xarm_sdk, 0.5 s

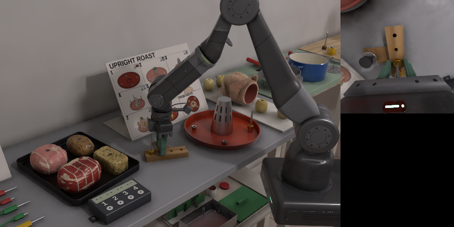R 519 -131 36, 0 0 -100, -29 96 0, 36. Camera 485 1054 763, 0 -89 -45, -100 -2 2
arm.set_servo_cartesian([518.8, -131.1, 35.8, 179.9, 0.0, -163.4])
arm.set_gripper_position(275)

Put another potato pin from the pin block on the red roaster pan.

arm.set_servo_cartesian([518.8, -131.4, 38.1, 179.9, 0.0, -163.4])
arm.set_gripper_position(105)
